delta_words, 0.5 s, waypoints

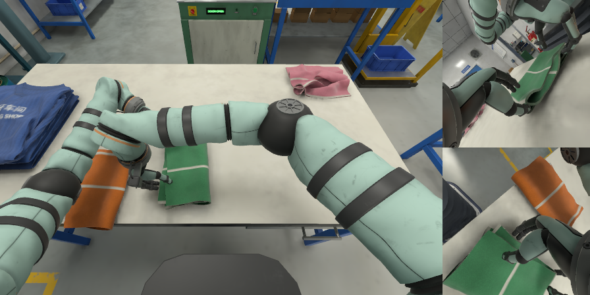R -159 460 192, 58 82 0, -82 58 -1, 40, tips 12 13 105, 18 65 106, 4 66 105. L -163 460 340, 43 88 -20, -80 47 37, 40, tips 13 -13 105, 18 -66 105, 4 -65 105. Base. Head 0 46. Camera 1307, 0 83 56, 100 0 0

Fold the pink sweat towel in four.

R left 1 up 10 open 8t500494500i500506500m500505500 L left 10 up 3 away 3 open 9t500506500i500495500m500493500 B500500500 E500499
